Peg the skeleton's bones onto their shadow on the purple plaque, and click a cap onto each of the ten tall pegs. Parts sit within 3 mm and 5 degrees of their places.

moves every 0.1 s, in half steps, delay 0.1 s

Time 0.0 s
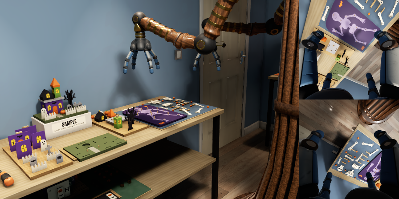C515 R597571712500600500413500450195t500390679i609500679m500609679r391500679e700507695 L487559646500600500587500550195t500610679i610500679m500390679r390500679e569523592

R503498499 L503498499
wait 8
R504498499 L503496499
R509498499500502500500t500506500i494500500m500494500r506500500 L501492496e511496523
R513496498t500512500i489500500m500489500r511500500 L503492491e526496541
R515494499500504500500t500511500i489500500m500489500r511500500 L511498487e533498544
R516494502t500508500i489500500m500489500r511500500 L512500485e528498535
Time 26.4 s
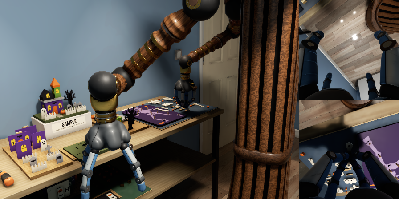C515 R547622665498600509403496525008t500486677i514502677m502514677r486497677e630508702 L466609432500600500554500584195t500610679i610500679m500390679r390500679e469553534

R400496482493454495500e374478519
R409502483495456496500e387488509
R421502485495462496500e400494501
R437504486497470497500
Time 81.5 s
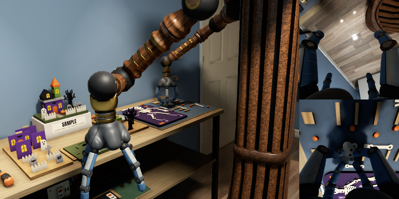C515 R526627712500600500495500400040t500468676i528500675m500528675r471500675e613498706 L466609432500600500554500584195t500610679i610500679m500390679r390500679e469553534

R477462452t500496503i506500504m500507505r494500504
R479480457t500496502i505500503m500506503r495500503e474492501
R490494480t500496502i506500503m500507503r494500503
Rt500499501r498500501
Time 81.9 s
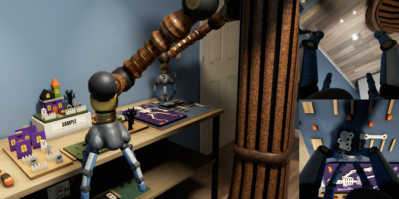C515 R522622705500600501495501400048t500465678i532500678m500533678r467500678e610495706 L466609432500600500554500584195t500610679i610500679m500390679r390500679e469553534

hold
R503498499t500499500i503500500m500503500r498500500
R505494504t500493500i508500500m500508500r492500500
R508488513t500490500i511500500m500510500r490500500
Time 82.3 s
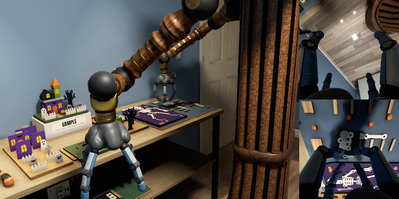C515 R523622706500600500495500400054t500463679i536500678m500537678r464500678e611495706 L466609432500600500554500584195t500610679i610500679m500390679r390500679e469553533

R514484522
R517484525
R515486522
R513488517r499500500
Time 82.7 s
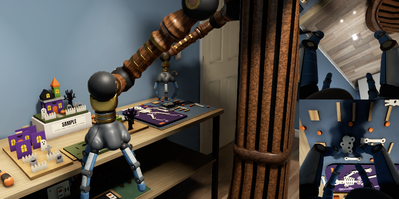C515 R526619712500600500495500400070t500455679i545500678m500544678r456500679e614493706 L466609432500600500554500584195t500610679i610500679m500390679r390500679e469553533

R509490512
R504492506
hold
hold
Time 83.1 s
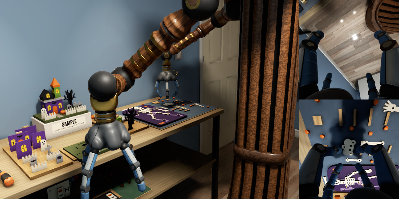C515 R527618713500600500495500400070t500455679i545500678m500544678r455500679e616492706 L466609432500600500554500584195t500610679i610500679m500390679r390500679e469553533

R501498498
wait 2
R506502502500508500500
R511506506500518500500e498508499
R512514508500522500500e498508499
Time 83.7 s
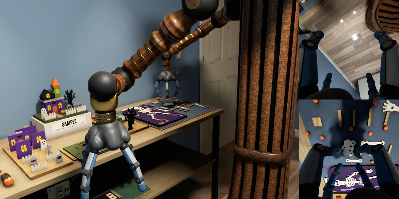C515 R528619714500600500489500401070t500455679i545500678m500544678r455500679e616493706 L466609432500600500554500584195t500610679i610500679m500390679r390500679e469553534

R510522508500520500500
R508526503500512500500
R503528499
R501528498
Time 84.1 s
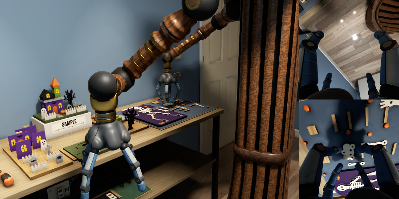C515 R529625715500600500479500402070t500455679i545500678m500544678r455500679e616496706 L466609432500600500554500584195t500610679i610500679m500390679r390500679e469553533

R501526498
R501524496
R501522496
R501514498
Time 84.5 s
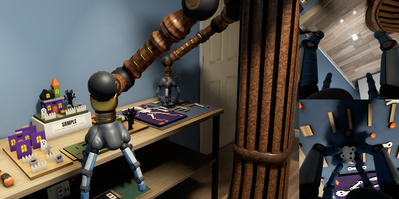C515 R529631715500600500479500402070t500455679i545500678m500544678r455500679e615501705 L466609432500600500554500584195t500610679i610500679m500390679r390500679e469553533

R501508498
hold
hold
Rt500503500i498500500m500498500r502500500
Rt500509500i493500500m500492500r508500500
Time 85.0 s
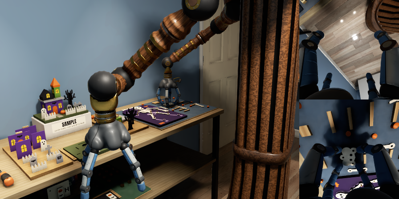C515 R529632715500600500479500402069t500456679i545500678m500544678r456500679e615502705 L466609432500600500554500584195t500610679i610500679m500390679r390500679e469553533

Rt500502500i499500500m500499500r501500500
Rt500504498i494500498m500494498r506500498
Rt500503498i494500498m500494498r506500498
Rt500506498i491500498m500491498r509500498
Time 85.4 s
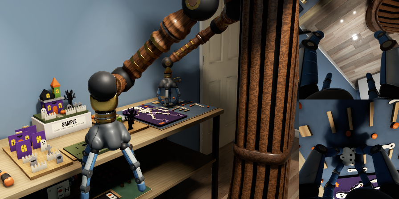C515 R529632715500600500479500402058t500462678i540500678m500540678r460500678e615502705 L466609432500600500554500584195t500610679i610500679m500390679r390500679e469553533

Rt500505499i491500498m500491498r509500498
Rt500504499i490501497m500490497r510501497
Rt500504499i489501496m500489496r511501496
R501498498
R501488498
R501474496e497482503
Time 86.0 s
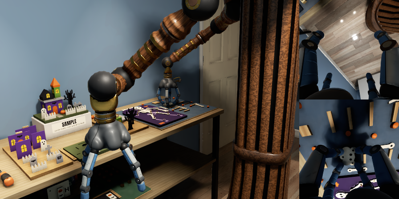C515 R529631715500600500479500402055t500464678i540499678m500539678r461499679e615501705 L466609432500600500554500584195t500610679i610500679m500390679r390500679e469553533

R496460488e494474504
R488454474500498500500e492476504
R471462443500494500500e473482503
R457474417500492500500e459488502
